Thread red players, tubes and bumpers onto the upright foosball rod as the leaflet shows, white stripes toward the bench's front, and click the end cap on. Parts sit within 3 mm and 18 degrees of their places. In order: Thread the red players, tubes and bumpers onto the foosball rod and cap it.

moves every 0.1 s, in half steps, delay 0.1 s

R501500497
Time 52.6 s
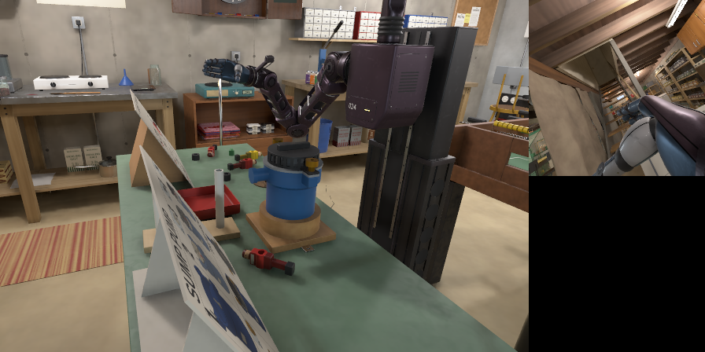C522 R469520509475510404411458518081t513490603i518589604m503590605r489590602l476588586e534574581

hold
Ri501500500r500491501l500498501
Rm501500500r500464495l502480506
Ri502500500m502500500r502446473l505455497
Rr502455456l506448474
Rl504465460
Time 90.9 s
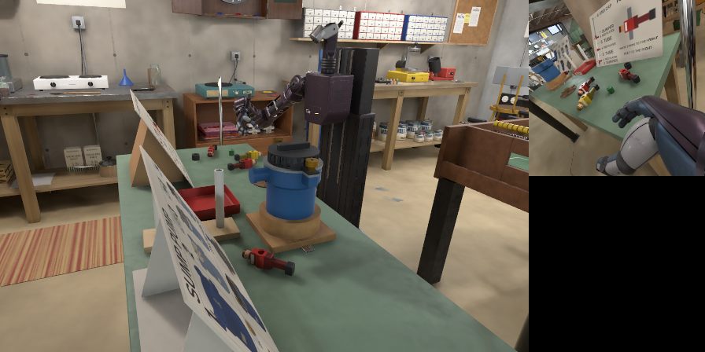C522 R486594632568544441428524435052t512507605i520572605m505572606r492534555l482532550e500601728

R509482415516498496500e430454433
R507484422519500499500e434446436
R506486429520504503500e438436436
R500490435522508506500e444428445
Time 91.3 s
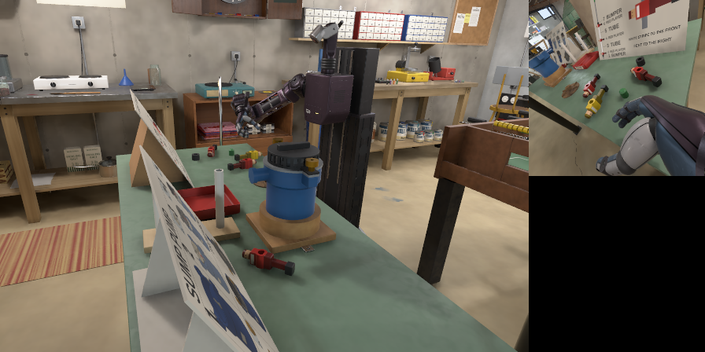C522 R488591617572546447431533436052t512507605i520572605m505572606r492534555l482532550e486593713

R495490444522510513500e449420449
R485492452523514514500e455412453
R478492461522518517500e463410461
R468492470521520520500e470406462
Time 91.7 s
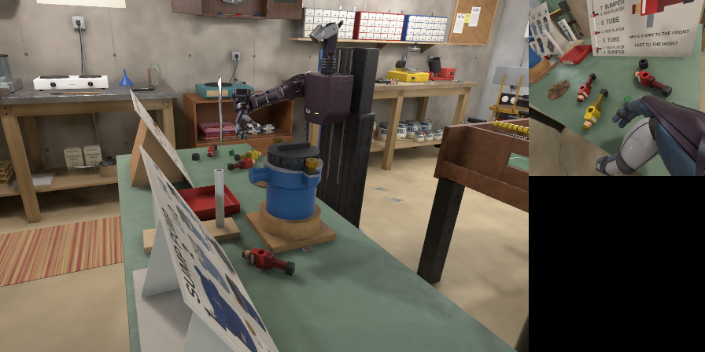C522 R487589604565559452425539446052t512507605i520572605m505572606r492534555l482532550e475577702

R460488480520522522500e477406470
R452486487518524523500e485412474
R444480494516526524500e491410478
R439478499512526525500
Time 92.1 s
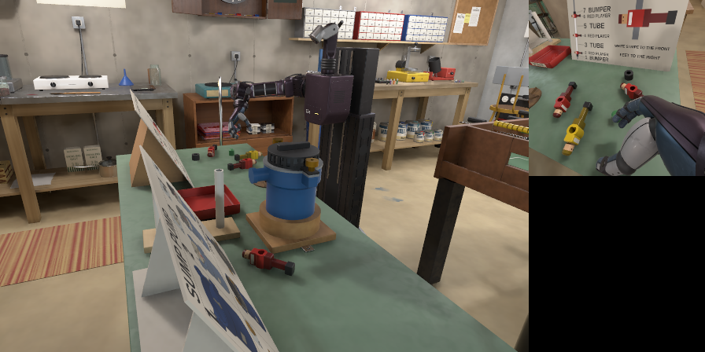C522 R478588599548573452413533464052t512507605i520572605m505572606r492534555l482532550e470559696

R438472506510526526500e501420491
R439470509508526525500e505414491
R441464513505526524500e509418494
R446466515504524522500e510438498
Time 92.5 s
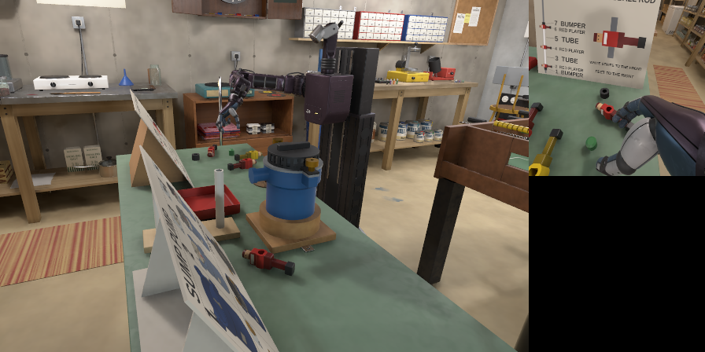C522 R464583600526583451404520482052t512507605i520572605m505572606r492534555l482532550e470543693

R451466517504520520500e511446500
R457468517502518516500e510456503
R463470515501516514500e510464503
R470476512500512511500e508472499
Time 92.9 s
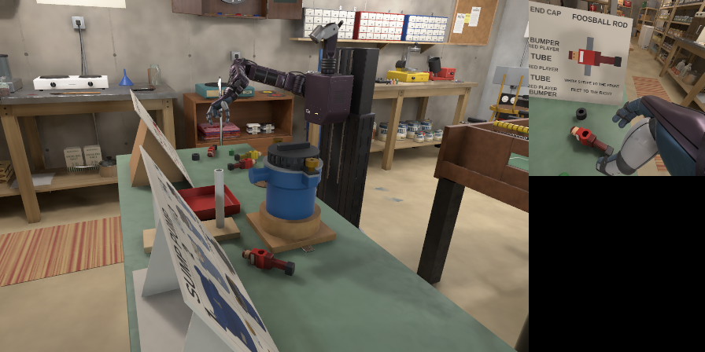C522 R453577603507586450400507497052t512507605i520572605m505572606r492534555l482532550e472531693

R480482510499508509500e507478501
R490488506500506506500
hold
hold
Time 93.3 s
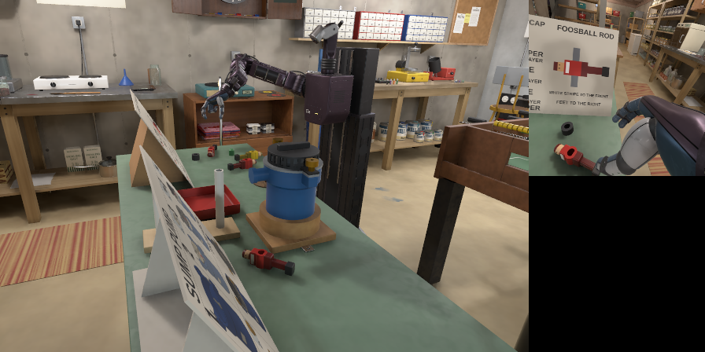C522 R447573605498586450400500504052t512507605i520572605m505572606r492534555l482532550e474527694

hold
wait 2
R504498500
hold
R504498500
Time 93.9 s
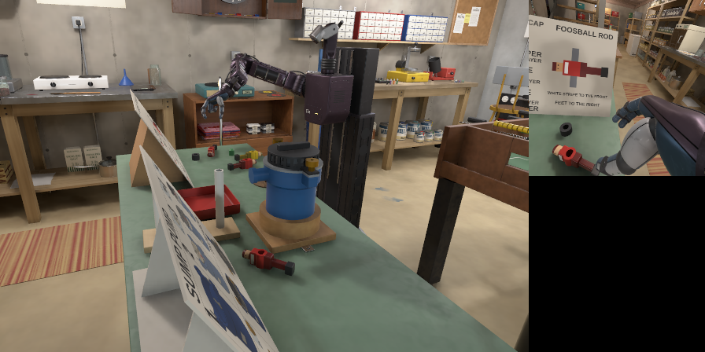C522 R448573605498587450400500504052t512507605i520572605m505572606r492534555l482532550e474527694

hold
hold
R503512492
R503530486
R504548479
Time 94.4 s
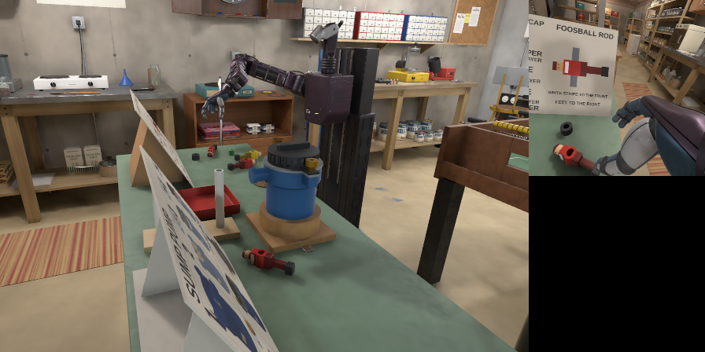C522 R448575605498587450400500504052t512507605i520572605m505572606r492534555l482532550e474527693

R505558474500498500500
R507558474
R506550478e496522474
R507534484
